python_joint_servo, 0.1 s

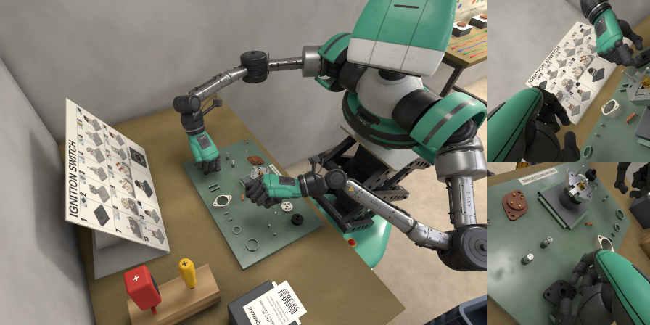R joints 101 33 -77 62 104 -86 -73, 639 -169 30, 10 -19 -98, -18 96 -20, 11, tips 18 29 106, 18 65 108, 7 44 74, -10 40 66, -22 39 59. L joints 70 52 -59 124 20 -46 40, 605 67 89, 60 -14 -79, -63 53 -57, 2, tips 18 -34 106, 18 -60 108, 6 -44 75, -10 -40 66, -22 -39 59. Torso joints 128. Base. Camera 851 440 745, -34 -58 -74, -87 50 0
right.servo_j([1.756, 0.581, -1.338, 1.087, 1.816, -1.498, -1.283])
right.gripper.move(0.011)
right.move_thumb(0.018, 0.029, 0.106)
right.move_index(0.018, 0.065, 0.108)
right.move_middle(0.007, 0.044, 0.074)
right.move_ring(-0.010, 0.040, 0.066)
right.move_little(-0.022, 0.039, 0.059)
left.servo_j([1.224, 0.914, -1.023, 2.157, 0.358, -0.811, 0.692])
left.gripper.move(0.002)
left.move_thumb(0.018, -0.034, 0.106)
left.move_index(0.018, -0.060, 0.108)
left.move_middle(0.006, -0.044, 0.075)
left.move_ring(-0.010, -0.040, 0.066)
left.move_little(-0.022, -0.039, 0.059)
torso.move(0.128)
base.move(0.000, 0.000, 0.000)

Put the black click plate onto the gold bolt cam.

right.servo_j([1.753, 0.582, -1.337, 1.088, 1.815, -1.496, -1.284])
right.move_ring(-0.010, 0.040, 0.065)
right.move_little(-0.021, 0.039, 0.059)
left.move_little(-0.021, -0.038, 0.059)
